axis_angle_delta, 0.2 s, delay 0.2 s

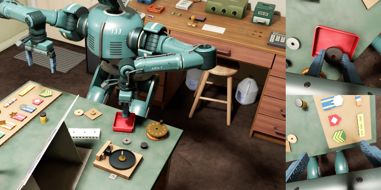R 390 -147 961, 0 0 -100, 0 -100 0, 110. L 367 244 849, 0 0 -100, -93 -37 0, 35. Base. Camera 1350 741 1707, -75 -33 -57, -43 90 5

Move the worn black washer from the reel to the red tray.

right position: 0.0 0.0 0.0
left position: 0.0 0.0 -1.3; rotation: -0.83 -0.50 -0.25 0.1; gripper: 2.9
base: 0.0 0.0 0.0
